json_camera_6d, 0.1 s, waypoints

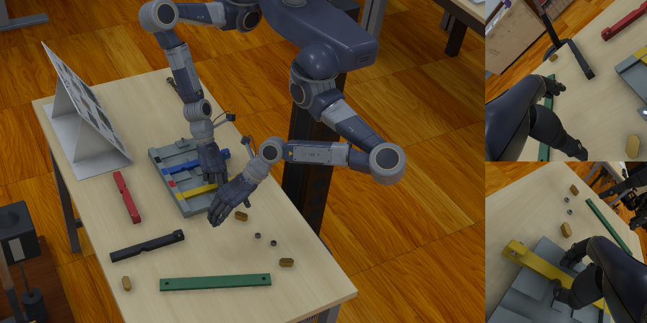R -83 63 1969, -5 72 69, 45 63 -63, 36, tips 15 22 124, 23 71 125, 6 76 125, -10 40 64, -21 39 57. L -38 141 1781, -5 72 69, 89 -28 36, 96, tips 15 12 123, 21 -106 124, 4 -106 125, -13 -107 122, -28 -104 102. Base. Camera 2307, 5 -72 -69
{"right": {"position": [-0.083, 0.063, 1.969], "rotation": [0.890, -0.279, 0.360, 0.452, 0.635, -0.626], "gripper": 0.036, "thumb": [0.015, 0.022, 0.124], "index": [0.023, 0.071, 0.125], "middle": [0.006, 0.076, 0.125], "ring": [-0.010, 0.040, 0.064], "little": [-0.021, 0.039, 0.057]}, "left": {"position": [-0.038, 0.141, 1.781], "rotation": [-0.455, -0.631, 0.628, 0.889, -0.283, 0.361], "gripper": 0.096, "thumb": [0.015, 0.012, 0.123], "index": [0.021, -0.106, 0.124], "middle": [0.004, -0.106, 0.125], "ring": [-0.013, -0.107, 0.122], "little": [-0.028, -0.104, 0.102]}, "base": [0.000, 0.000, 0.000]}

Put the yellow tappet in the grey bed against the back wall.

{"right": {"position": [-0.092, 0.048, 1.955], "rotation": [0.888, -0.284, 0.361, 0.456, 0.635, -0.624], "gripper": 0.040, "thumb": [0.015, 0.022, 0.124], "index": [0.024, 0.071, 0.126], "middle": [0.006, 0.085, 0.127], "ring": [-0.010, 0.040, 0.065], "little": [-0.021, 0.039, 0.058]}, "left": {"position": [-0.037, 0.142, 1.780], "rotation": [-0.455, -0.632, 0.627, 0.889, -0.283, 0.361], "gripper": 0.096, "thumb": [0.015, 0.012, 0.123], "index": [0.021, -0.106, 0.124], "middle": [0.004, -0.106, 0.125], "ring": [-0.013, -0.107, 0.122], "little": [-0.028, -0.104, 0.102]}, "base": [0.000, 0.000, 0.000]}
